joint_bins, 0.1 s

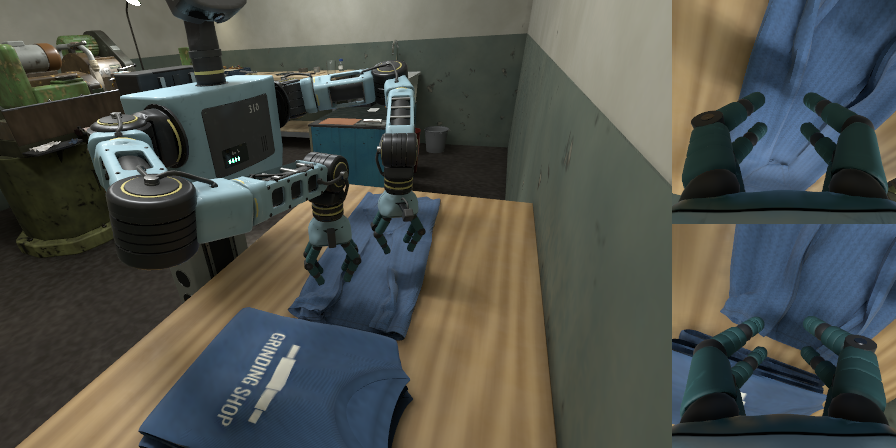R joints 84 33 -97 119 81 -84 50, 365 -63 96, 0 0 -100, 81 59 0, 38, tips 18 -27 131, 19 27 131, -19 27 131, -19 -27 131. L joints 99 31 -111 103 -86 73 -76, 446 92 99, 0 1 -100, -82 -57 0, 37, tips 19 27 131, 19 -27 131, -19 -27 131, -19 27 131. Torso joints 694. Base. Camera 696 -574 536, -46 75 -47, 87 50 -6

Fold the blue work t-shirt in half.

130 129 125 132 128 130 117 87 128 128 128 128 128 128 128 128 128 128 128 128 129 119 127 120 131 126 141 86 128 128 128 128 128 128 128 128 128 128 128 128 128 128 128 128
